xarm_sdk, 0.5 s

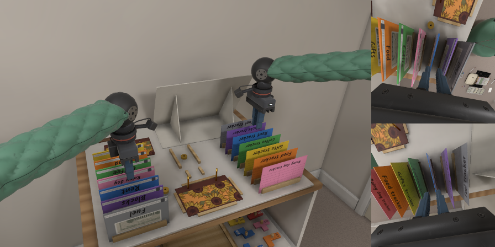R 880 -249 165, -1 0 -100, 100 0 -1, 16. L 785 251 165, 0 0 -100, -100 -1 0, 16. Base. Camera 151 321 702, 80 -31 -52, -37 -93 -1
right.set_servo_cartesian([880.3, -249.3, 164.6, -179.7, 0.1, 90.2])
right.set_gripper_position(125)
left.set_servo_cartesian([785.2, 251.3, 165.0, 179.9, 0.0, -89.5])
left.set_gripper_position(121)
base.move(0.0, 0.0, 0.0)

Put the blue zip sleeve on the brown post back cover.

right.set_servo_cartesian([880.5, -249.0, 164.6, -179.7, 0.1, 90.2])
left.set_servo_cartesian([789.6, 254.9, 133.0, 179.9, 0.0, -90.0])
